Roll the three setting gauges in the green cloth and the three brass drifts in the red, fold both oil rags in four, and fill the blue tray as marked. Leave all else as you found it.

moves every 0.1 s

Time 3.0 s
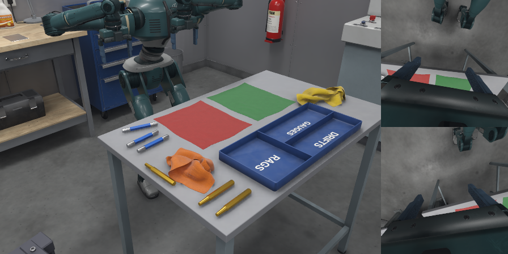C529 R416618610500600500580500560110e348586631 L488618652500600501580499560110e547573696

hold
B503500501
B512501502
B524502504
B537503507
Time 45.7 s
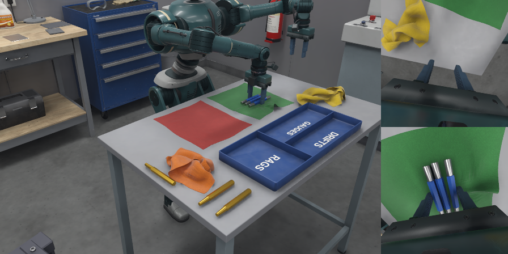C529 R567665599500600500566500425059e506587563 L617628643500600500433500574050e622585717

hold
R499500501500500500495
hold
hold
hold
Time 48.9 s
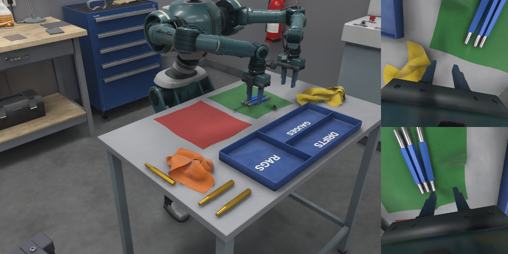C529 R560656578500600500568500426041e492583556 L601652608500600500433500574037e621592682

R496505474499500500497 L490514469e489505468
R497505481 L493515477e491503477
R498505487 L496514485
R500507494 L499515493
R501509498 L500514497
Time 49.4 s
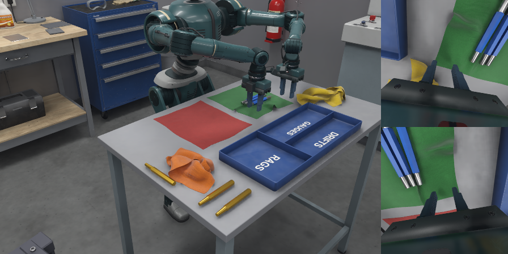C529 R559659570500600500568500426038e489585554 L598660599500600500433500574037e617595671

R500509500 L500512500
R500508500 L500509500
R500506501 L500506500
L501504500
R500501500
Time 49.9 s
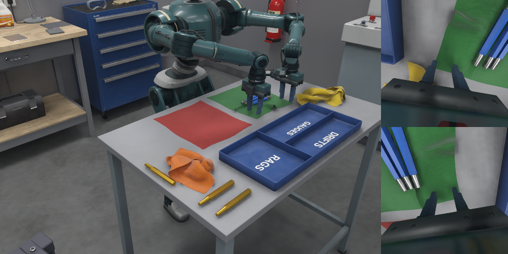C529 R559663570500600500568500426038e490587554 L598664599500600500433500574037e617597671

hold
hold
R500503499 L499503501
R500508498501501500500 L498508504
R500510498 L498510504500499500500
R500508499 L499507502
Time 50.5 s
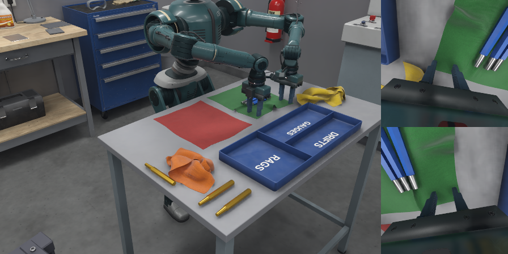C529 R559665570500600500567500426038e490588554 L598666600500600500432500573037e617598672

R500506499 L499505501
R500505499
hold
R499504500
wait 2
R499503500501500501497 L500503500500500500497
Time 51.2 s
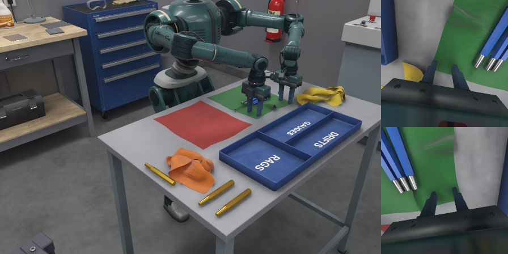C529 R559665570501600500567499426038e490589554 L598666600500600500432500573037e617598672

hold
L500503500
R499504500501500500497
hold
hold
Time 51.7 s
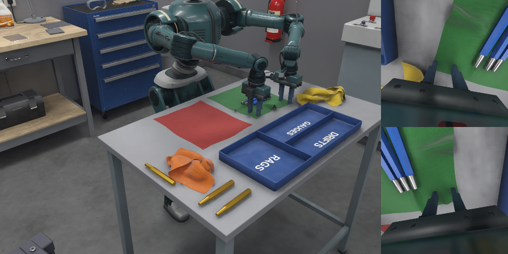C529 R559665570501600500567499426032e490589554 L598666601500600500432500573034e617598672

R499504500500500501497 L500503500500500500496
hold
hold
hold
R499503501501500501497 L500503500500501500496
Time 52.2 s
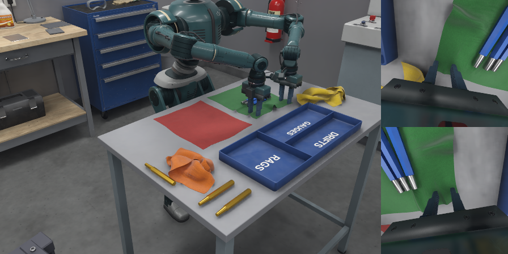C529 R559665570501600500567499426027e490589554 L598667601500600500432500573027e617598672

hold
R499504501 L500503500
hold
R499504501501500501497 L500503500500500500496
L499504500
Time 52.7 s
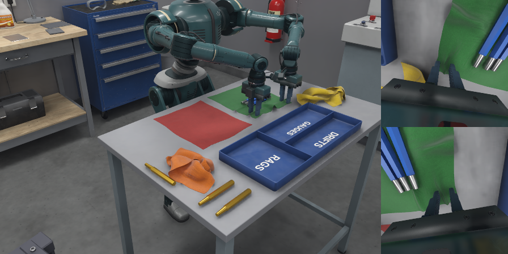C529 R559665570501600500567500426024e490589554 L597667601500600500433500574023e617598672

R499504500501500501497
L500503500
R499504501500500501497 L500503500500500500497
hold
L499503500499500500497
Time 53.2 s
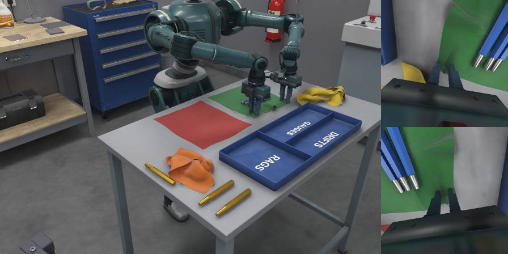C529 R559665570501600500567499426018e490589554 L597667601500600500432500574017e617598672

hold
R499504500501500501497 L500504500500500500497
hold
L500503500
R499504501
R499504501500500501496 L500503500500500500497
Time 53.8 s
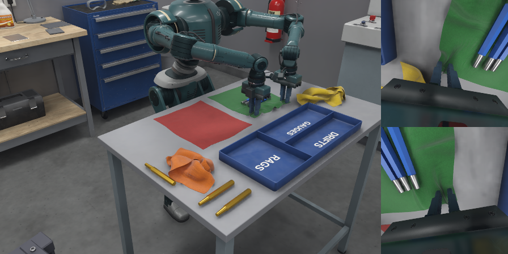C529 R559665570501600500567500426015e490589554 L597667601500600500432500573014e617598672

hold
L500504500
hold
R499504500501500501497 L499503500500501500497
hold
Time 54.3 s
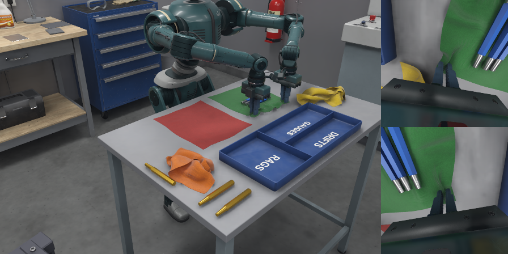C529 R559665570501600500567499426008e490589554 L597667601500600500432500574008e617598672

R499504500
hold
R499504501500500501497 L500504501500500500497
hold
R499503500500500501505 L500503500500500500505
R499504500
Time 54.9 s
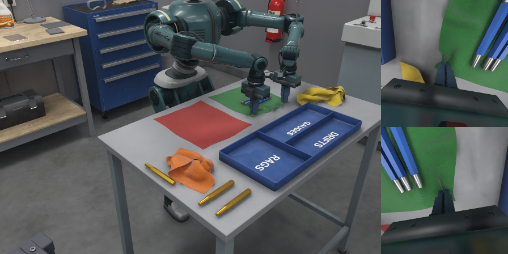C529 R559665570501600500567499426005e489589554 L597667601500600500432500574004e617598672

R499504500501501501495 L500504500500500500495
hold
R499504500500500501500
L500504500
hold
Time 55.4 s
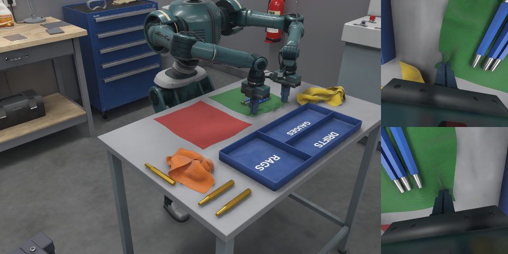C529 R559665570501600500567500426002e489589554 L597666601500600500432500573002e618598672

hold
L500503500
hold
hold
hold
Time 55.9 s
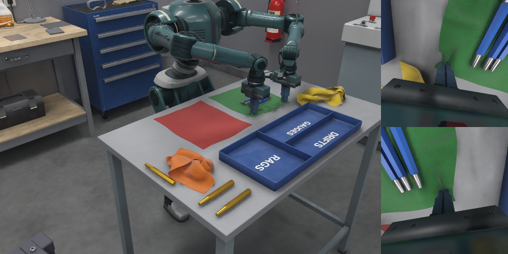C529 R559665570501600500567500426002e489589554 L597666601500600500432500573002e618598672

R499502500 L500502500
R499500500 L499500501500501500500
R499497500 L499496502
R498492500 L499492503
R497489500499500500500 L499488503498501498500
